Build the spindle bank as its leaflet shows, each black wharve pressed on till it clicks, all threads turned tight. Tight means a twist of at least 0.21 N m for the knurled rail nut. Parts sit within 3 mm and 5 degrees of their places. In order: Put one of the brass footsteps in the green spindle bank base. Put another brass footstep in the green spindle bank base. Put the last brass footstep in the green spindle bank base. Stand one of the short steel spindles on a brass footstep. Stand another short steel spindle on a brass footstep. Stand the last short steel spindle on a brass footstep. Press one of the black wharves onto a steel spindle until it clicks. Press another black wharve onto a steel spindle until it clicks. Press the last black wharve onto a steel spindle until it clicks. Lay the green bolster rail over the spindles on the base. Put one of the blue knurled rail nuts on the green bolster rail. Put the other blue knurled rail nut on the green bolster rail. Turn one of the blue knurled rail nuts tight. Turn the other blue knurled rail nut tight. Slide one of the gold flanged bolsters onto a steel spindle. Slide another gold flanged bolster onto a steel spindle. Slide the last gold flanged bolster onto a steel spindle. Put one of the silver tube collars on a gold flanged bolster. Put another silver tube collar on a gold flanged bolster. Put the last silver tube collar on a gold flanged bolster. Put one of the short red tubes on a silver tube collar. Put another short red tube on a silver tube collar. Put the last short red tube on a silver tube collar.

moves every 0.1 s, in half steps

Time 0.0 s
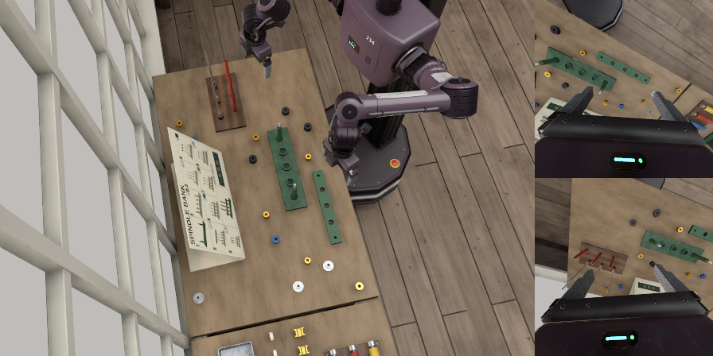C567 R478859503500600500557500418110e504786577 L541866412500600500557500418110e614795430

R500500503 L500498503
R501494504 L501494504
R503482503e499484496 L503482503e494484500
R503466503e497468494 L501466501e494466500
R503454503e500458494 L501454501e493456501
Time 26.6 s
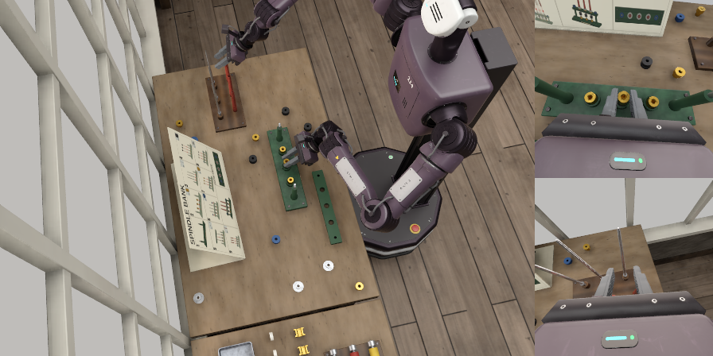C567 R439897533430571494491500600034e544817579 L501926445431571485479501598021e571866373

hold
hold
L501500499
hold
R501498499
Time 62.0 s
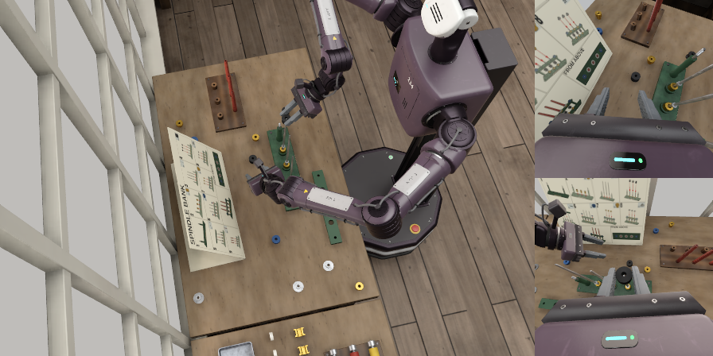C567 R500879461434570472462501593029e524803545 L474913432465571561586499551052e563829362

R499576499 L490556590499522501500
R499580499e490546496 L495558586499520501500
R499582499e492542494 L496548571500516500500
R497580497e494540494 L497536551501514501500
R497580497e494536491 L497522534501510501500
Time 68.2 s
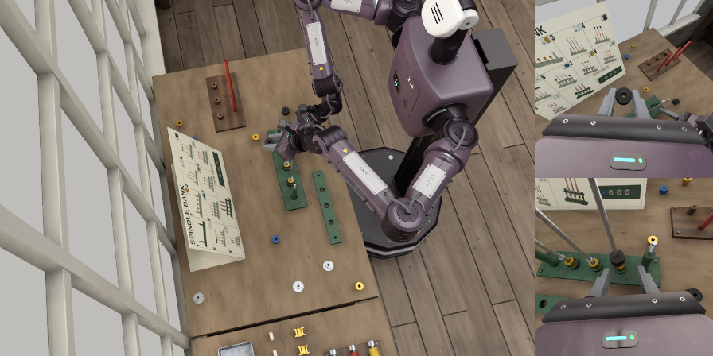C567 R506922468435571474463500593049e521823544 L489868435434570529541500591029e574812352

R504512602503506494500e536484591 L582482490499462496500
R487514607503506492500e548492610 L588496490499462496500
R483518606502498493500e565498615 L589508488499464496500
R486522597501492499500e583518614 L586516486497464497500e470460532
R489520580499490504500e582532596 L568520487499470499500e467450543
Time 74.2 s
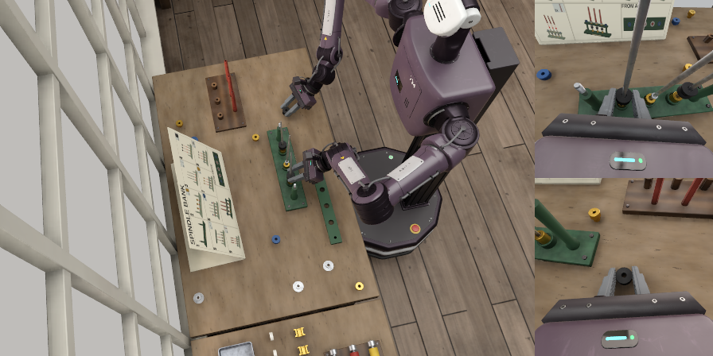C567 R501937504436571471459500591028e546834581 L505922430426568496495500600029e558825368

hold
R497500500
hold
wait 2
L506514497
L506502497
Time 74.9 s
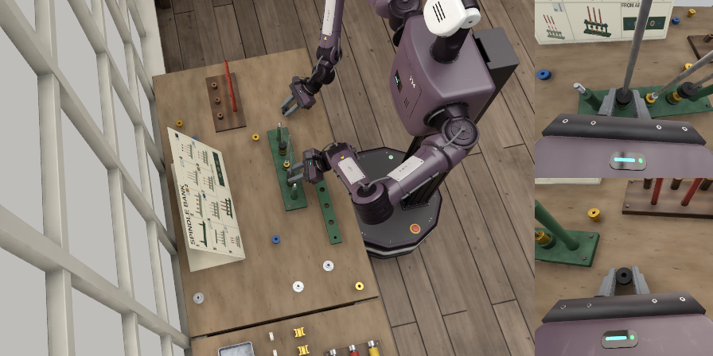C567 R501937504436571471459500591028e547834581 L505922430427568496495500600029e558825367

R500500500 L504492499
L504486499
L504486499
L504492499
L503496500
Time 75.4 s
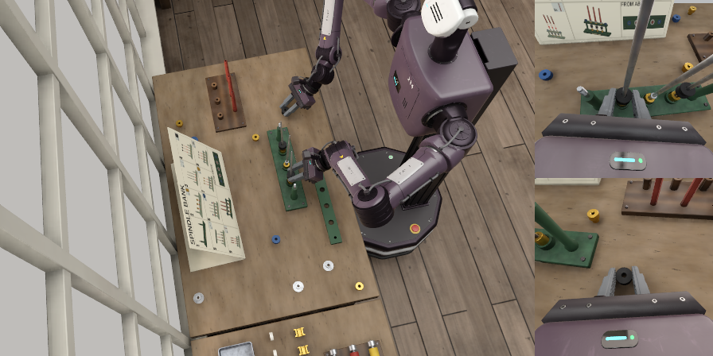C567 R500937505435571471459500591028e547833581 L505920430429570496496501600029e559825366

hold
hold
hold
L501486499
L501476499500502500500
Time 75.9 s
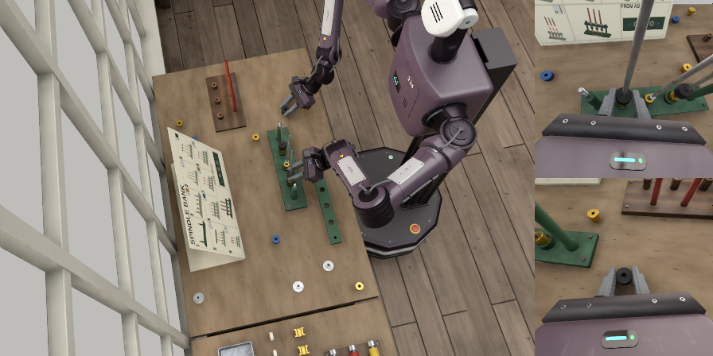C567 R500937505435571471459500591028e547833581 L505918430429570496496501600029e559825365

L501480499
L503494500
L503512500
L501526499
L501528499
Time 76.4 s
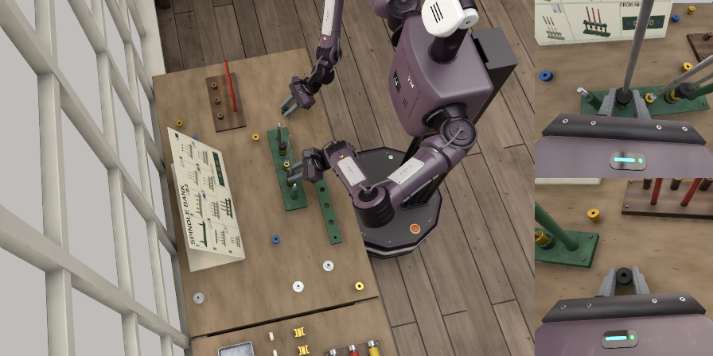C567 R500937505436571471459500591028e547833581 L505920430429571497496501600029e559825366

L501524499
L503522500
L504526499
L504530499
L504532499
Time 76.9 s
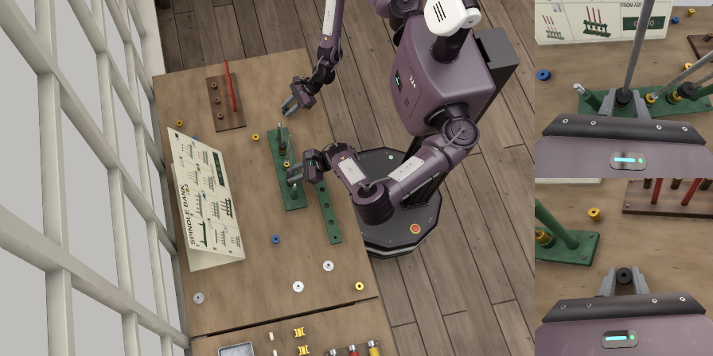C567 R501937504436571471459500591028e546833581 L505922430427568496496501600029e558826367

hold
L506534497
hold
hold
L506514497
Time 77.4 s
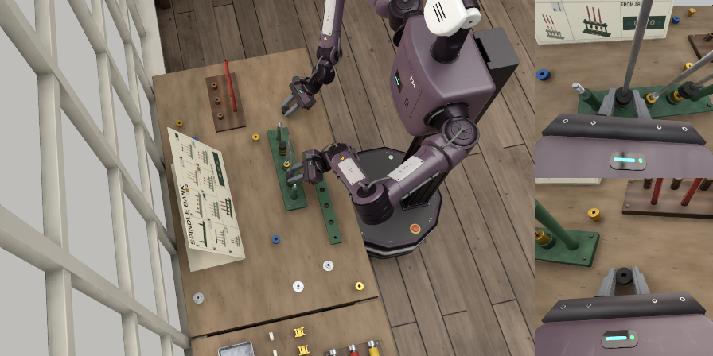C567 R501937504436571471459500591028e547833581 L505923430427568496495501600029e558826368

L506500497
L504492499
L506484500
L506484500
L506490500
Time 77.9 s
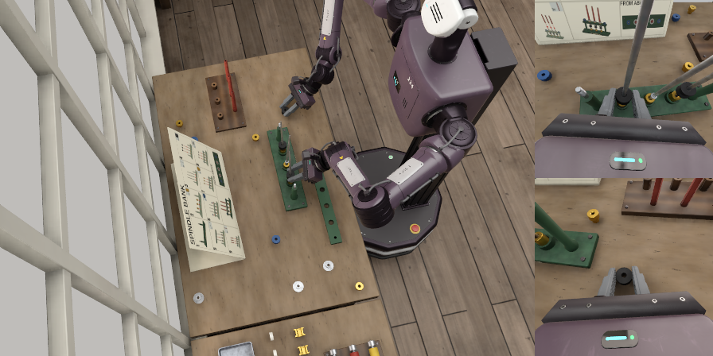C567 R500937505435571471459500591028e547833581 L505921430429570497496501600029e559826366

hold
L503498500501500499500
hold
L504498499
R504496499 L504498499
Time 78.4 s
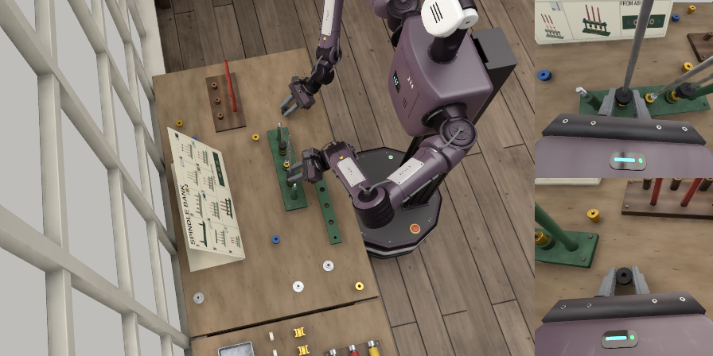C567 R500937505436571471459500591028e547833581 L505921430429571497496500600029e559825365

R503472494e521500516 L504504499
R502442487e541496530 L504510499
R503422472e536494526 L504508499
R506410452501500499500e517492512 L504504499500500500520
R506408438e489486497
